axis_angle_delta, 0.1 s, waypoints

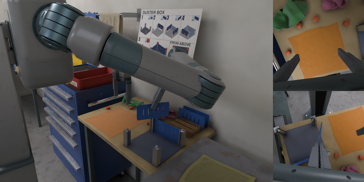R 474 -149 1020, -40 13 -91, 31 95 0, 2. L 446 100 983, 0 0 -100, 0 -100 0, 128. Base. Camera -90 -815 1428, 54 77 -36, 82 -57 1

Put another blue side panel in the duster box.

right position: -3.1 1.2 0.0; rotation: -0.01 0.02 1.00 14.8; gripper: 0.0
left position: 0.0 0.0 0.0
base: -0.1 0.0 0.0
